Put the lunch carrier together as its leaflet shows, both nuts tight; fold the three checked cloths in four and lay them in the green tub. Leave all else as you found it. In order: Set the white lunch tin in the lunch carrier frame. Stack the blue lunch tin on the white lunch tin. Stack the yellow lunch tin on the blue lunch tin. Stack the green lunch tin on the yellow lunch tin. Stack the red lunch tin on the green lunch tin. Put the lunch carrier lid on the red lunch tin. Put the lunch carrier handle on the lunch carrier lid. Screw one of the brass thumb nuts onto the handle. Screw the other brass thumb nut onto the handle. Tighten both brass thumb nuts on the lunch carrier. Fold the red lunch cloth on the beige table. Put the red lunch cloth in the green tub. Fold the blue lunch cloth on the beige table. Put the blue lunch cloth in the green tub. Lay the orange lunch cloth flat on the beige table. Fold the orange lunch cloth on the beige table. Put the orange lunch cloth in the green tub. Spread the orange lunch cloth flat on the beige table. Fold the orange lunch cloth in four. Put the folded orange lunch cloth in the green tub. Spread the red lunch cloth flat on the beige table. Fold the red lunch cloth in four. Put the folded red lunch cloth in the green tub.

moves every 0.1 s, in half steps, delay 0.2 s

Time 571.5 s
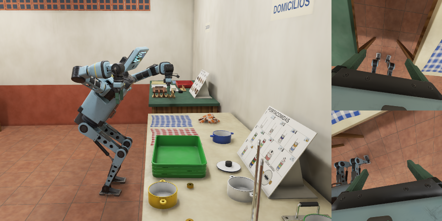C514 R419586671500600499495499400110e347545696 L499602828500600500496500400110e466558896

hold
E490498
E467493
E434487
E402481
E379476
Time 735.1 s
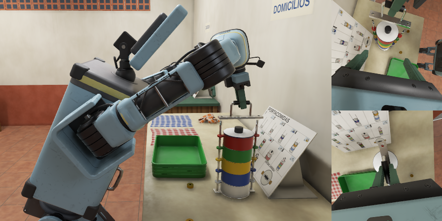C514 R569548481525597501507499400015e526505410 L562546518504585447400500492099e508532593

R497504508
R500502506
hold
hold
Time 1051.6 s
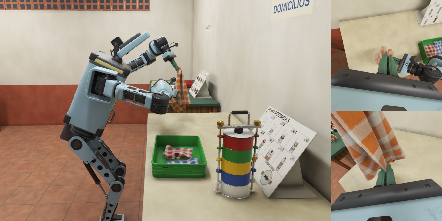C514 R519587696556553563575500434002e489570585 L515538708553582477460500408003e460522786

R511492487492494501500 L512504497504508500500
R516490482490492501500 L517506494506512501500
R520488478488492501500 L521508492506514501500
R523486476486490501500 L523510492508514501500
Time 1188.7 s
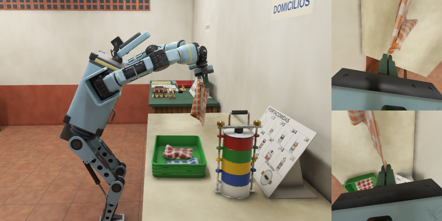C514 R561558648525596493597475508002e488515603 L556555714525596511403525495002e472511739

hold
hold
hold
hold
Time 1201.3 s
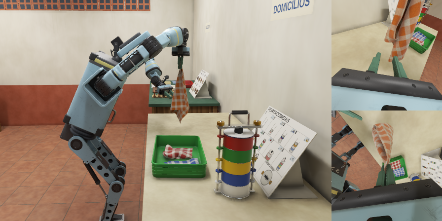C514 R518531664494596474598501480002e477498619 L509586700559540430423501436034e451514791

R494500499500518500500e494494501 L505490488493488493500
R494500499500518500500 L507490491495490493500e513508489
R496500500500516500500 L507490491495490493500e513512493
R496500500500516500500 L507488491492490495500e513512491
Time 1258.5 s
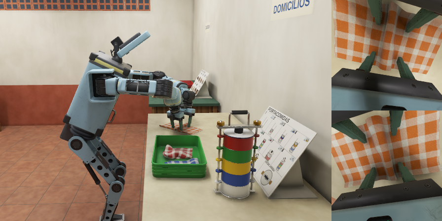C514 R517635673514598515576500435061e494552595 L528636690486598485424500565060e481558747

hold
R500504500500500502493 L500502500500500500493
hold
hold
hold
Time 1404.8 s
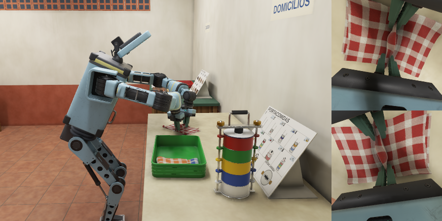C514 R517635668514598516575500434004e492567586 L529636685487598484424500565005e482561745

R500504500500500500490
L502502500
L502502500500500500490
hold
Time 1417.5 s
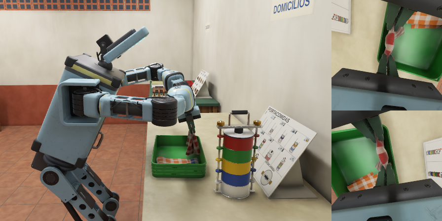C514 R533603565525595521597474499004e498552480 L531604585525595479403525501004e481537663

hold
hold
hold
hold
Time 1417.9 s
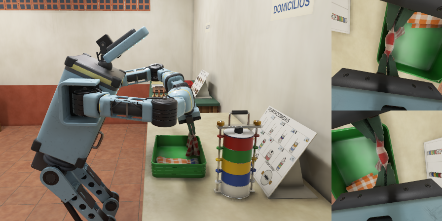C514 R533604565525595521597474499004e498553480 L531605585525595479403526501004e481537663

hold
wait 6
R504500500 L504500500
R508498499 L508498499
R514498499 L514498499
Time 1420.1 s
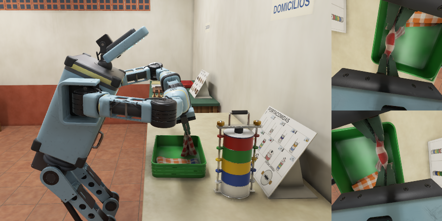C514 R526604565526594521597474499004e497553478 L524606585525594479403526501004e480536666

R472508499 L474508500
R482506500500500498500 L482506500
R490504501 L490504501500500498500
L496502500
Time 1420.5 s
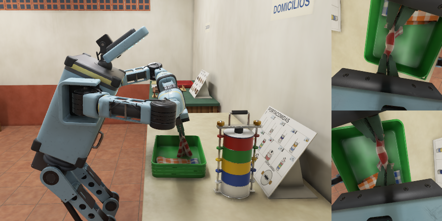C514 R519606565526594521596473498004e496555477 L517608586526594479404527501004e479536668

hold
L500500500
hold
hold
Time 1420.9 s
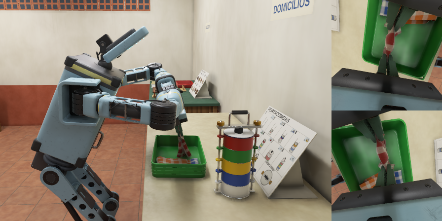C514 R518607565527594521596473498004e496555477 L516608586527594479404528501004e479536668

R502492500e502488502 L502492500
R506482499 L506482499e498484498
R512468497 L512466497500500502500
R518454496500500502500 L516454496
R526446496 L526444496
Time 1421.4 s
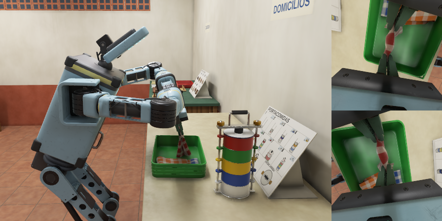C514 R519603565527594521596472498004e496552477 L517604585526594479404527501004e479534668

R534438497498500502500 L534438497500500502500
R542440500 L540440498
R548446498500500502500 L548446498500500502500
R554458499 L554458499e506486476
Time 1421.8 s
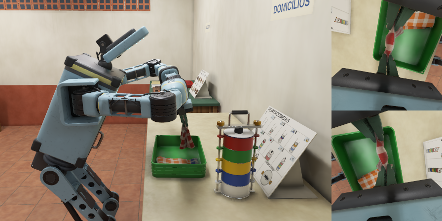C514 R526590564525595520597474499004e497546478 L524591585524595479403525502004e478529666

R560470500500500502500e504484518 L558468497e509490469
R562484500e506488521 L562482500500498500500e515502471
R564492500500500500500 L562492500e515508467
R564502498 L564502500500500502500
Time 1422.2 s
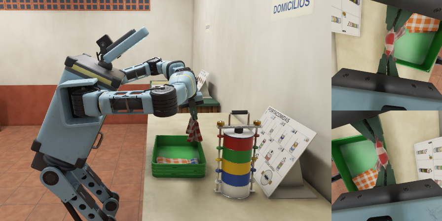C514 R539583564523595520597476498004e498542482 L537584585523595479403524501004e481528660

R566500498500500500500 L566500498
R558504499 L558506499
R548504500 L548504500
R534502499 L532502499
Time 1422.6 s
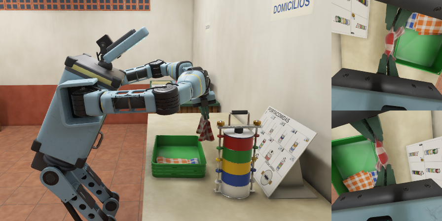C514 R551583564522595520598478499004e499543487 L549585584522595479403522502004e484531653

R520502500 L520500498
R510500499 L510500499
R502500500500500500500 L504500500500500500500
hold
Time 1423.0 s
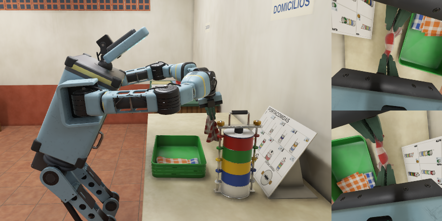C514 R558584563522595520597477499004e500544492 L556585584522595479403523502004e486534647

hold
R500500500
hold
hold
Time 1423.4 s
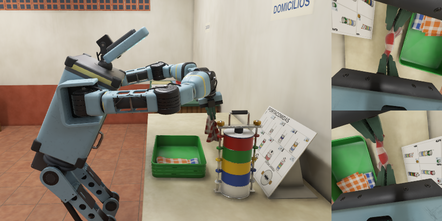C514 R558584564522595520597478499004e500544492 L556585584522595479403523502004e486534647

hold
hold
hold
hold
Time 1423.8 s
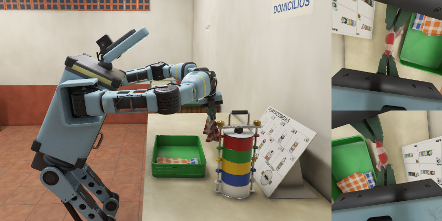C514 R558584564522595520597478499004e500544492 L556585584522595479403523502004e486534647

hold
hold
hold
hold
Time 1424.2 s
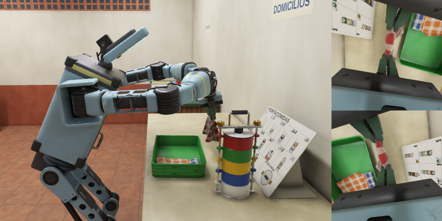C514 R558584564522595520597478499004e500544492 L556585584522595479403523502004e486534647

hold
hold
R500506500 L500506500
R500512500 L500512500
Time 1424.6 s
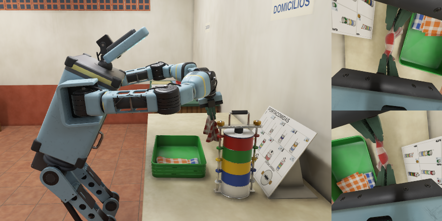C514 R558584564522595520597478499004e500544492 L556585584522595479403523502004e486534647

R500524500 L500524500
R498534500500500498500 L498534500e499510506
R496544500 L496542500500500498500e499510508
R492544499500500498500 L492544499
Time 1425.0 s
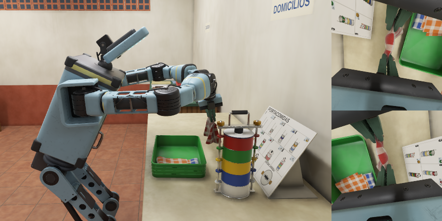C514 R558589564523595520597477499004e500546491 L555590584522595479403523502004e486536648

R484542501500500496500 L484542501500500496500
R476534500 L478536502
R468526501500498498500 L470526501
R464520501500498498500e496502480 L464520501498500498500
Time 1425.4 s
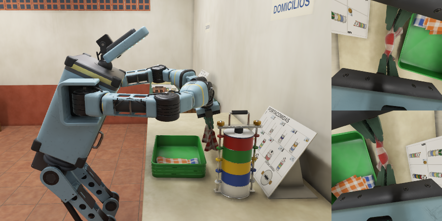C514 R554598564525595520597475498004e500551488 L552599584524595479403525502004e486539651

R462518500500500496500 L462518500498500496500
R462518500 L462518500e492492523
R462518500500500498500 L464518501500500498500
R464518501 L464520501
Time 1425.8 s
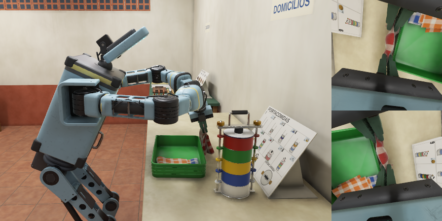C514 R547602564527594520596473499004e499552484 L545603584526594478404527502004e484539656

R462520500500500498500 L462522500500500498500
R462520500 L464520501500500496500
R464522501500498496500 L464520501500500496500
R464522501 L464522501
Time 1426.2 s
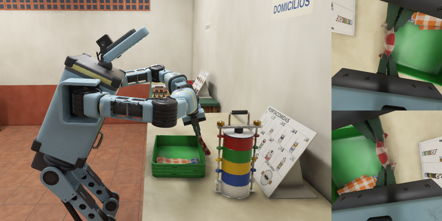C514 R538606564528594520596472498004e497554480 L536608585528594479404529502004e483539661

R462522500500500498500 L464522501500500498500
R462520500498500498500 L464522501500500496500e495498512
R464520501498500498500 L466520501
R468520501500500498500 L468518501
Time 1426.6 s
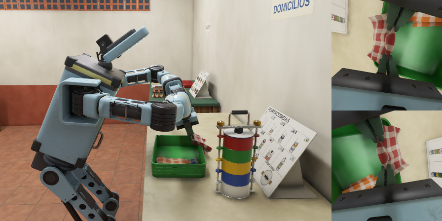C514 R530611564530593520595469499004e497557478 L528613585530593479405531502004e481539664

R472518499500500498500 L472518501500500498500
R476514500500500498500e498502496 L476516500
R482510500 L482510500
R490504501 L490506501
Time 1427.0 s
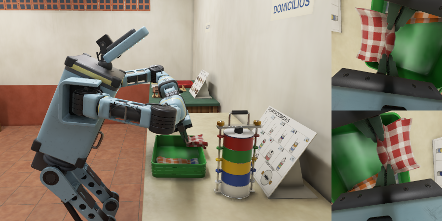C514 R524615564532593520595468499004e496559477 L522616585531593479405532502004e481540665

hold
hold
R500500500 L500500500
hold
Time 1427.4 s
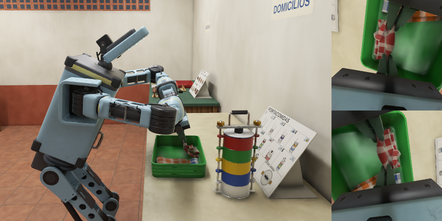C514 R522616564532593520595468499004e496559477 L520617585531593479405532502004e481541666

hold
hold
R496500500 L498500500500500498500
R492500499500500498500 L492500499
R486500501 L486498501498498496500
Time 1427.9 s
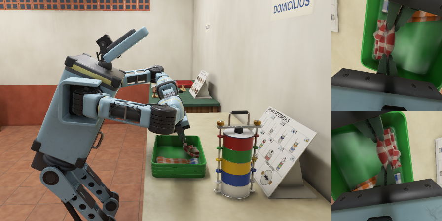C514 R522616564532593520595468499004e496559477 L520617585531593479405532502004e481541666

R480498500500500496500 L478498500
R472500501 L472500501500500496500
R468502499498500496500 L468502501500500496500
R468504499498500496500 L468506501500500496500e498496504
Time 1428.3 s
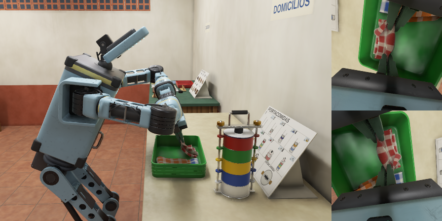C514 R519615564534592521594466498004e496559477 L516617585533592479406534501004e480541667

R468508501500500496500 L470510499
R472510501 L474510500500500498500
R478510500 L478510500500500498500
R486506501 L484506501
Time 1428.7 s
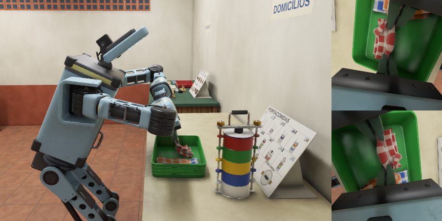C514 R511617564536591521593463498004e496561477 L509619585535591479407537501004e480541668

R490504501498500498500 L490504501
hold
hold
L500500500500500498500
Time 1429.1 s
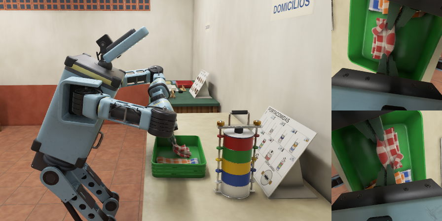C514 R508618564537591520593463498004e496562477 L506620585536591479407537501004e480542668

hold
R500500500
hold
R498502500 L498502500
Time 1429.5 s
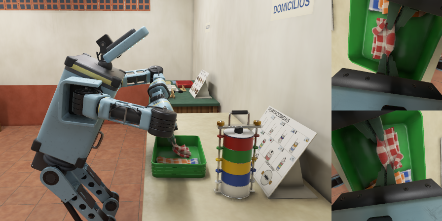C514 R508618564537591520593463498004e496562477 L506620585536591479407538501004e480542668

R496506500 L496506500
R492512499 L492512499
R486516501 L488516501
R484520501 L484520501
R482522500 L482522500
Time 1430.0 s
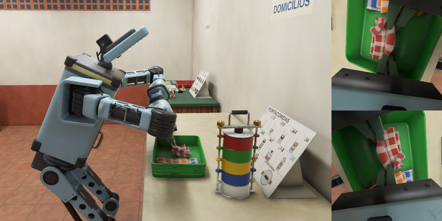C514 R507620564537591520593463499004e496564478 L505622585536591479407538501004e480543668

R484522501e500510502 L486522499
R488522501e500508502 L488522499
R492520499 L490520501
R492516499 L494516501
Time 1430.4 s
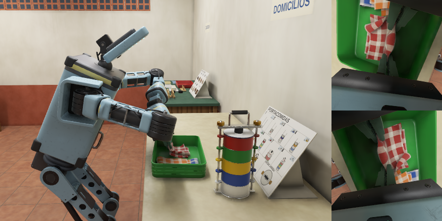C514 R503625564537591520593462499004e495566478 L501627585536591479407537501004e480547668

R494512499 L496512502
R498508500 L498508500
hold
hold
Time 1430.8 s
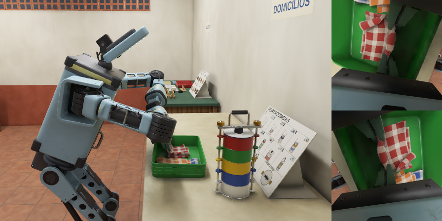C514 R502628564537591520593462499004e495568479 L500629585536591479407537501004e480549668

hold
R496496500500500500521 L496496500500500500521
R492494499 L492494501
hold
R498498502 L498498500
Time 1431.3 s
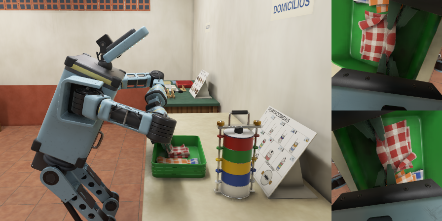C514 R502628564537591520593463498019e495568479 L500629585536591479407537501019e480549668

R498496502 L500498500
R498492500502498502500 L498494500500500502500
R496488500502498504500 L496486500500500504500
R494480499499500506500 L494480499499500506500
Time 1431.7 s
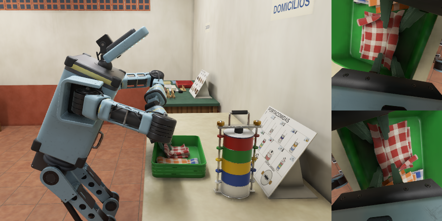C514 R501627564537591520593463498025e495568479 L499629585536591479407537501025e480549668

R492474499499500508500 L492474499499500508500e498472502
R492468501499500510500 L490468499501500510500
R492466499499500510500 L490466501501500510500
R494464499501500510500 L494464503499500510500
